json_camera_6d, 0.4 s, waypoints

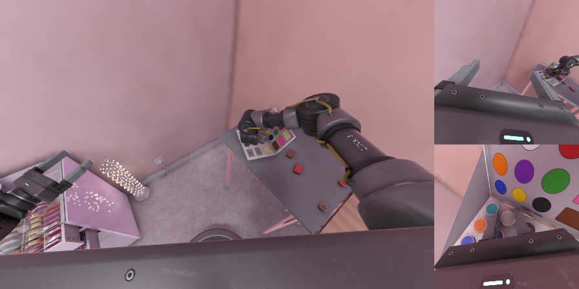R 241 -59 827, 45 -11 89, 81 46 -36, 31. L -454 47 460, 36 -70 62, 93 23 -28, 110. Camera 649, 0 -61 -79
{"right": {"position": [0.241, -0.059, 0.827], "rotation": [0.374, -0.879, -0.296, 0.811, 0.465, -0.355], "gripper": 0.031}, "left": {"position": [-0.454, 0.047, 0.460], "rotation": [-0.056, -0.681, -0.730, 0.931, 0.227, -0.284], "gripper": 0.110}}

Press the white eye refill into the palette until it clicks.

{"right": {"position": [0.242, -0.058, 0.829], "rotation": [0.377, -0.879, -0.293, 0.811, 0.465, -0.354], "gripper": 0.045}, "left": {"position": [-0.454, 0.046, 0.461], "rotation": [-0.057, -0.681, -0.730, 0.932, 0.226, -0.284], "gripper": 0.110}}
